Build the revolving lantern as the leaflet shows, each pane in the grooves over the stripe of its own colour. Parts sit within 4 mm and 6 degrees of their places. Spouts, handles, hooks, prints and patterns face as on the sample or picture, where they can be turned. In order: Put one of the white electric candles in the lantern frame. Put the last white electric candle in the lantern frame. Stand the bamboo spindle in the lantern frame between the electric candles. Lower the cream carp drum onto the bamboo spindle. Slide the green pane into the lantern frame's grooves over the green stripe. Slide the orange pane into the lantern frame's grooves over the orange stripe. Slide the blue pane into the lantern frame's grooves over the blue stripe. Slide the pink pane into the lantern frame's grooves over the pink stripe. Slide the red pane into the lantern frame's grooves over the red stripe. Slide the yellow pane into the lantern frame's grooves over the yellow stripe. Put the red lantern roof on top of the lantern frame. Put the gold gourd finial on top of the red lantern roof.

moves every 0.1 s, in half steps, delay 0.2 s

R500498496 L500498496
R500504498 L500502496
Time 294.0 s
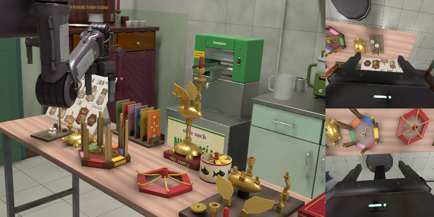C515 R447586597500600500573500432110e431560512 L369577688500600500427500568110e320462652

R500518498e502518504 L500516498e504518502
R500534496e500536504 L498534498e504536502
R500546496e500544502 L498546496e506546503
R500548498e500542502 L500548496e508544505
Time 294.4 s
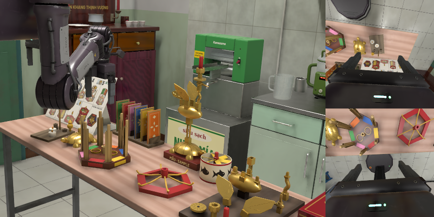C515 R447589597500600500573500432110e431561512 L369580688500600500427500568110e320463653

R500544498e500540502 L500542496e506542503
R500538496e500540504 L500534498e504540502
R498528496e501540508 L500524496e500536498
Re501526508 L500510496e500522498
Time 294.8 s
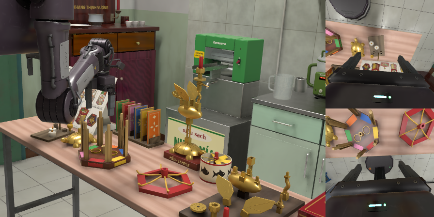C515 R447601597500600500573500432110e431573512 L369591688500600500427500568110e320475653

hold
hold
hold
hold
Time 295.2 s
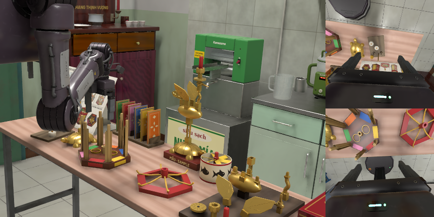C515 R447602597500600500573500432110e431576512 L369592688500600500427500568110e320478652

hold
R504500500502498498500
R509496511505496494500
R514492523509492489500
R521486536514486481500
R528482549518482475500
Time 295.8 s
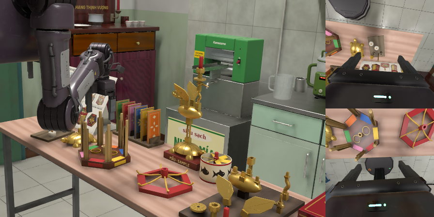C515 R448602598502600501574499433110e432576513 L369592688500600500427500568110e320478652

R531476561523478472500
R530470569525472470500
R528466575527466468500
R523464578527460466500
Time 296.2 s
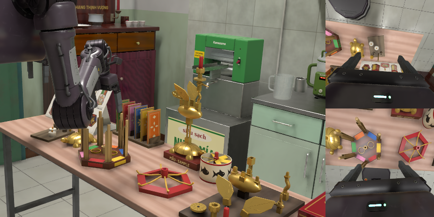C515 R454597611521596518583493445110e446574516 L369592688500600500427500568110e320478652

R517464578527456464500
R512468573525452466500e584460521
R509478563519450469500e585452519
R508490547512448473500e587444514
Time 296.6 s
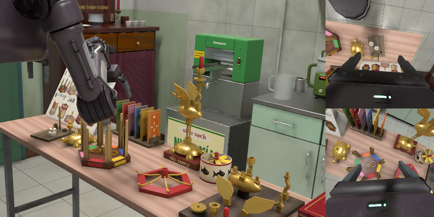C515 R459590629534583545593478470110e463567520 L369593688500600500427500568110e320478652

R514502529506448474500e588436508
R523516508496450480500e584428505
R537528485487454485500e576420499
R555536463479460488500e571416490
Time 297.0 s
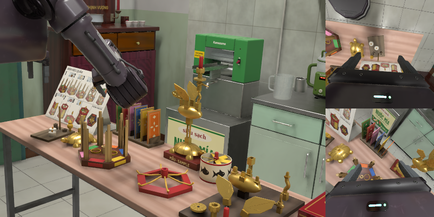C515 R461589638531572562592462499110e478558522 L369593688500600500427500568110e320478652

R571540440473468492500e563414485
R585536421468476497500e554414481
R595528404464486503500e544416478
R600518390461496505500e536418475
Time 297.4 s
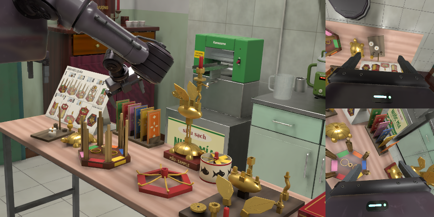C515 R472596632520579559583455532110e493539520 L369593688500600500427500568110e320478652

R597508382461504507500e528424472
R591496379465510511500e521428470
R579486380467514513500e515436467
R566480385471518514500e509446471
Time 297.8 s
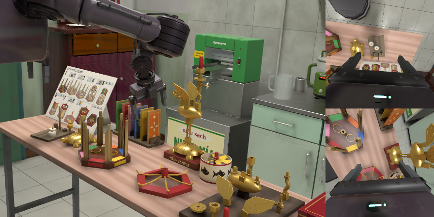C515 R494601609514592536583469547110e502521513 L369593688500600500427500568110e319478652

R553478396475520512500e504458474
R540476407477520512500e502466478
R529476422481518512500e501470484
R521480438487516511500e499480484
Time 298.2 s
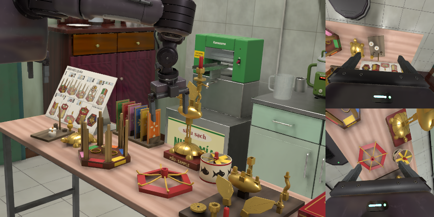C515 R509597584508599513590487541110e504509504 L369592687500600500427500568110e319478652

R514484453491512507500e501486492
R507490468494508503500e500490498 L498498498
R502494482496504502500e502494504
hold
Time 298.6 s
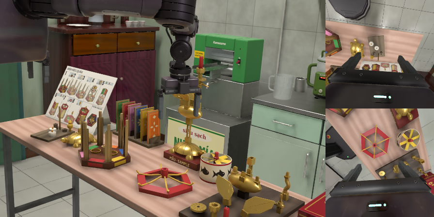C515 R515593571501600502595499530110e504504499 L369592687500600500427500568110e319478652

hold
hold
hold
hold
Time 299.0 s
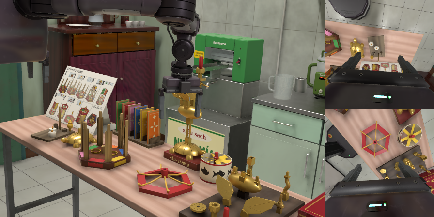C515 R515592569500600500596500528110e504503499 L369592688500600500427500568110e319478652

hold
R498498496
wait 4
L494498501502498500500
L483496509502494500500
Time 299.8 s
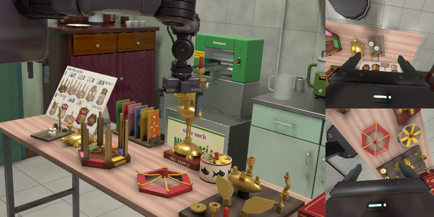C515 R515592568500600500596500529110e504503498 L369592687500600500427500568110e319478652

L473494514504490500500
L462494519506488501500
L454494524506484499500e477504490
L446498525506480499500
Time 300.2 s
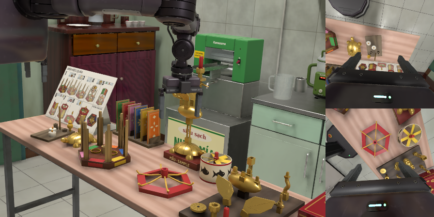C515 R515592568500600500596500529110e504503498 L365592690500600502424498564110e317479651

L440502523506478501500
L434506518504478500500
L435512512504476498500
L437522505502474498500
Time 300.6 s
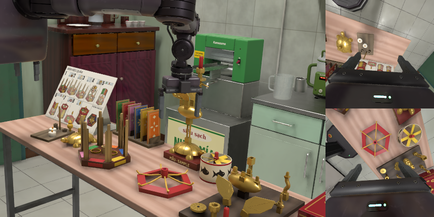C515 R515592568500600500596500529110e504503498 L353592696499600506415496552110e309481648

L444532495500476498500e467544485
L455538488498478498500e465556483
L472546479496478498500e475562488
L486550473496482498500
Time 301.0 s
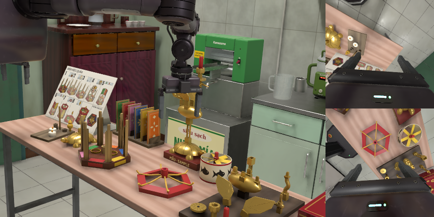C515 R515592568500600500596500529110e504503499 L340600697501600506406498533110e298492643

L503554468494486497500
L521554468492490497500
L537552467492492497500e510580501
L551548468494496497500e525544514
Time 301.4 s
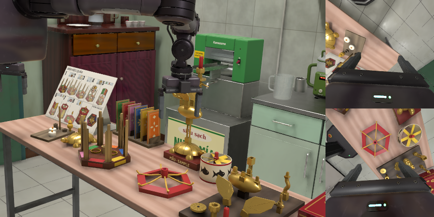C515 R515592568500600500596500529110e504503499 L340612691502600501403502522110e295509640

L565544471496500498500e534548519
L575540470494504497500e541560518
L574528476496506500500e543550518
L574520480498510500500e546540520
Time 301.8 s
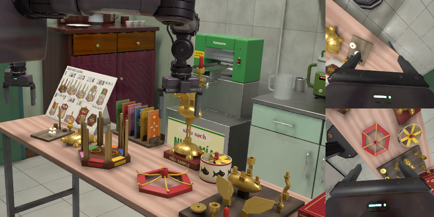C515 R515592569500600500596500529110e504503499 L351621686504600498402504522110e299516642

L574514484500512500500e550534520
L567508488502512502500e550528520
L563502491504510502500e550522520
L557498495504510502500e547516518
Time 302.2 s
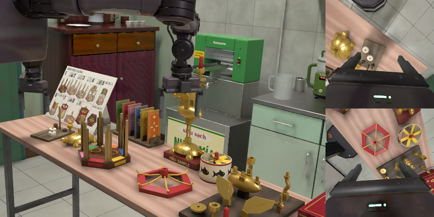C515 R515592569500600500596500529110e504503499 L368626683503600496404504529110e309525646

L548496498504510502500e543512516
L540494499504510502500e537508513
L530494499504508500500e529506511
L520494498e523504508
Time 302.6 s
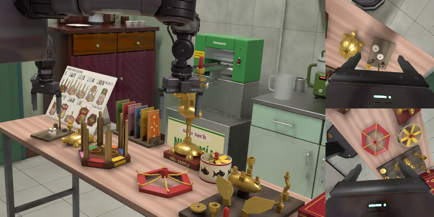C515 R515592568500600500596500529110e504503499 L380626682501600498407501536110e318528650

L512496497502502500500
L504498498
hold
hold
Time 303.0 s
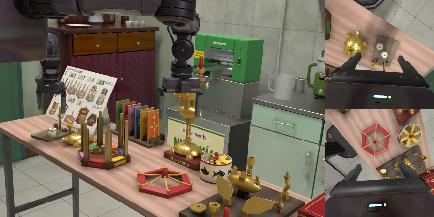C515 R515592568500600500596500529110e504503498 L384625682500600500408500539110e322529652

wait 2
L498498498
L498496496
hold
L498498498
hold
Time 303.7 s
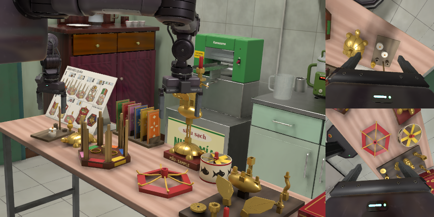C515 R515592568500600500596500529110e504503498 L384625682500600500408500539110e322529652

hold
R515498493 L498512498500500500460
R529498488e501486506 L498530498500500500460e512508501
R535500487e501478508 L498548498500500500460e520522498
R533500487e501480508 L500558498500500500460
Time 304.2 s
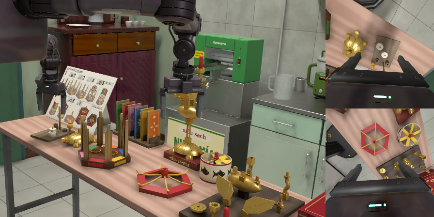C515 R518592567500600500596500529110e504501498 L384628682500600500408500539105e323529652

R521498492 L498554496500500500460
L498536498500500500470
L498518498
hold
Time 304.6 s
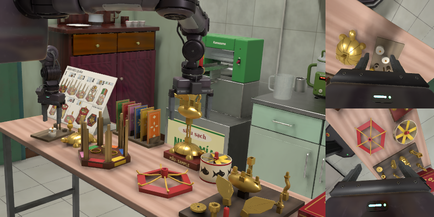C515 R523592566500600500596500529110e504499499 L384639682500600499408500539047e326534650

hold
hold
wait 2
L498510500
L498524500
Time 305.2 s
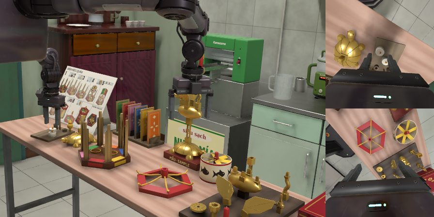C515 R523592566500600500596500529110e504499499 L384640682500600499408500539046e327535650

L498538498
L500544498502500498500
L498538498
L498528498
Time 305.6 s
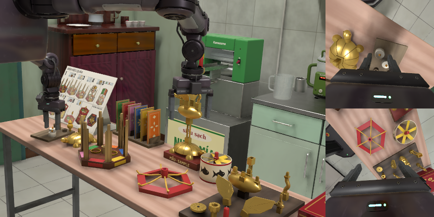C515 R523592566500600500596500529110e504499499 L384646682500600499408500539046e329537650

L498514498
hold
hold
L498498500500500500481
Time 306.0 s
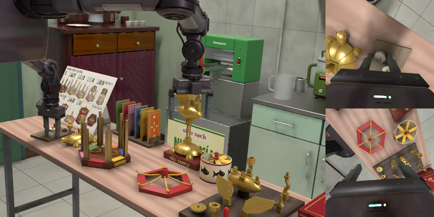C515 R523592566500600500596500529110e504499499 L384651682500600500408500539046e331540648

hold
hold
hold
hold
hold
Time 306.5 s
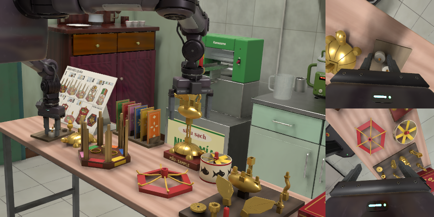C515 R523592566500600500596500529110e504499499 L384651682500600500408500539032e331540648

hold
L498498498500500500494
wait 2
L498482498
L500462498
L506438495500506500500
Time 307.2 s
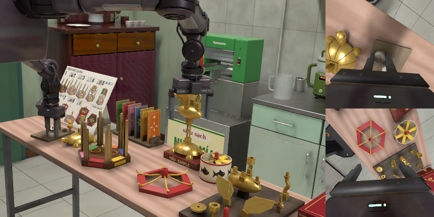C515 R523592566500600500596500529110e504499499 L384650682500600500408500539031e330539649

L513422485500514500500
L527418470500526500500
L544424456500540500500
L559436447500552502500
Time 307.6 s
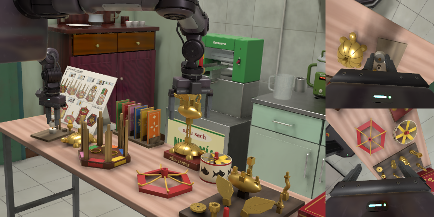C515 R523592566500600500596500529110e504499499 L386637680500600500411500546031e326535650

R500500498 L563448439500558502500e539494515
L568454436500562500500e547494516
L566454437500562500500e555484519
L566454435498562500500e564472522
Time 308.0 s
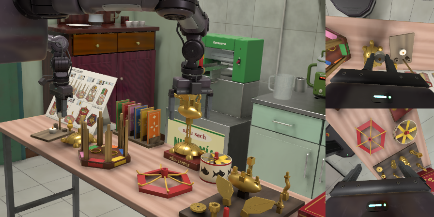C515 R523592566500600500596500529110e504499499 L401623667500600501441500581031e331531653

L568454436498562500500e572462522
L568456436500562500500e580454521
L566456435500562500500e585450515
L566460437500560500500e586446509
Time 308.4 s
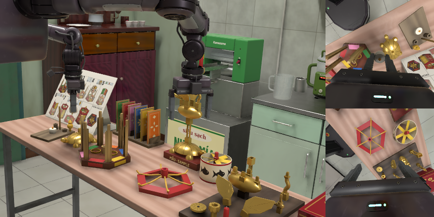C515 R523592566500600500596500529110e504499499 L416613653500600500485500599031e346523658

L566468437500560500500e594446500
L564490437500560500500e595456490
L561516441500558500500e590482480
L546552456500544500500e572514474
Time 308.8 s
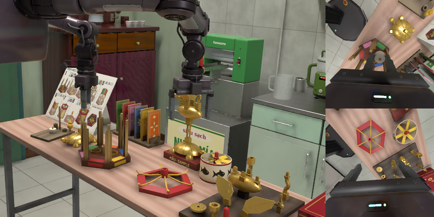C515 R523592566500600500596500529110e504499499 L431607639500600500532500595031e365512659

L528580472498528500500e546544474
L511592487498514498500
L500588496500504498500
L496566500
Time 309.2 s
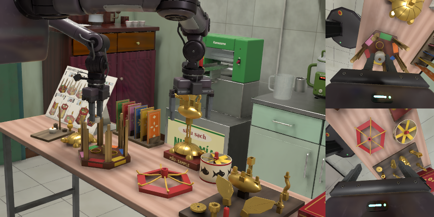C515 R523592566500600500596500529110e504499499 L439623633499600499554501584031e377519653

L496542498
L496520500
hold
hold
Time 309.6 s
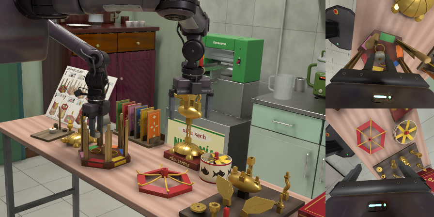C515 R523592566500600500596500529110e504499499 L439633633500600500554500584031e378524651

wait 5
L496498500
hold
hold
hold
L498514500
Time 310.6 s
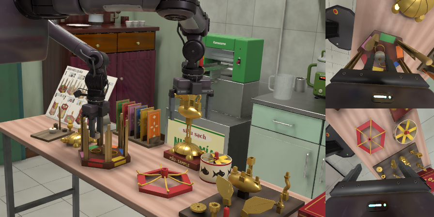C515 R523592566500600500596500529110e504499499 L439633633500600500554500584031e378525651

L498532500
L496548500
L496552500
L498542500
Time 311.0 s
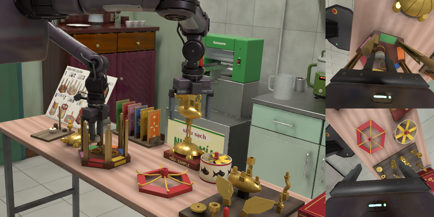C515 R523592566500600500596500529110e504499499 L439640633499600500554500584031e379528649

L498528500
L496518502
L496514500
hold
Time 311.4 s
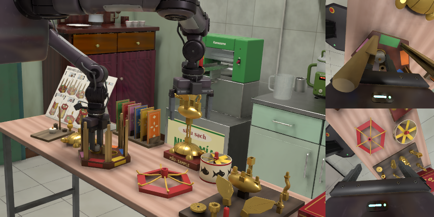C515 R523592566500600500596500529110e504499499 L439647633500600500554500584031e381532647

hold
L498500500
hold
L498500500500500500510
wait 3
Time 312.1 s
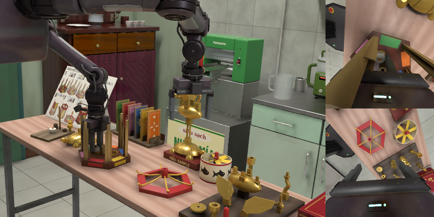C515 R523592566500600500596500529110e504499499 L439648633499600500554500584031e381533646

hold
hold
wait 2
L496482500
L498464500
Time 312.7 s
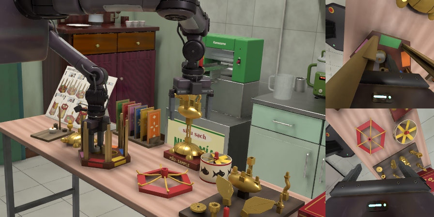C515 R523592566500600500596500529110e504499499 L439648633499600500554500584041e381533646

L498438500e494464520
L496418500e490452525
L498404500e488452525
L496400502e488450523
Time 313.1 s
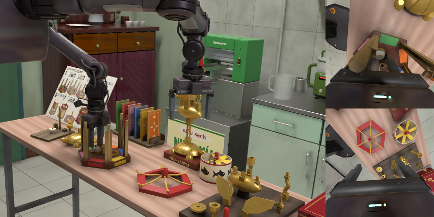C515 R523592566500600500596500529110e504499499 L439641633500600500554500584041e379529649

L487400509500506500500
L478404518500514500500
L461424537500526500500
L445448555500536500505
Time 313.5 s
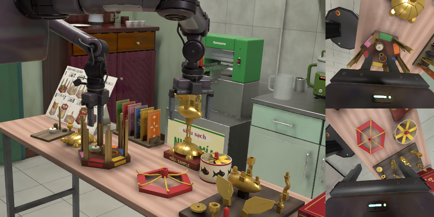C515 R523592566500600500596500529110e504499499 L438619634500600500555500583041e375517655

L434484567498544502500
L432510572500546500500
L432526572500546500500e445490509
L432532570500548500500e451490506
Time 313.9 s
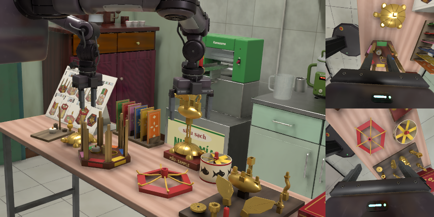C515 R523592566500600500596500529110e504499499 L427608644500600500575500567041e362509660

L432534570500548500500
L432536568500546500500
L434536569500546500500
L434534569502546498500
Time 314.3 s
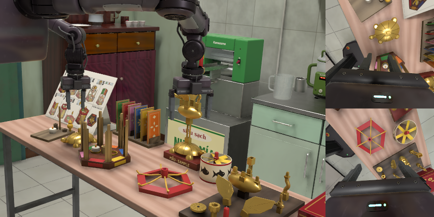C515 R523592566500600500596500529110e504499499 L413615660500600500593500536046e349507661

L432534568502546498500
L432534568500548500500e486498499
L434534569500548500500e492508499
L438534569502546500500e490522497
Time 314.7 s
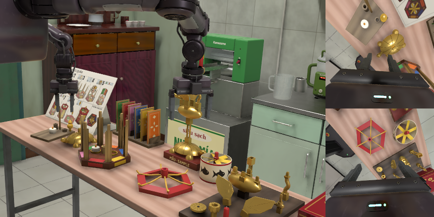C515 R523592566500600500596500529110e504499499 L396624677500600500600500498046e340507661

L443544557500540500500e500528496
L454550546500532498500e512532497
L474546526502520500500e516536495
L489534509502508500500
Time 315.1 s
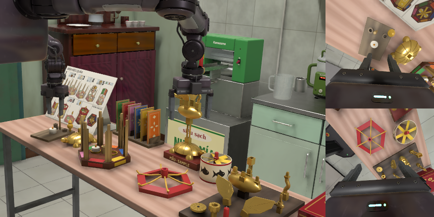C515 R523592566500600500596500529110e504499499 L385632690500600500595500469046e338511660

L498518500
hold
L500498496
hold
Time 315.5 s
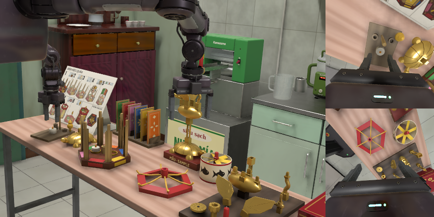C515 R523592566500600500596500529110e504499499 L381640694500600500592500461046e340516660

hold
hold
L500498498
hold
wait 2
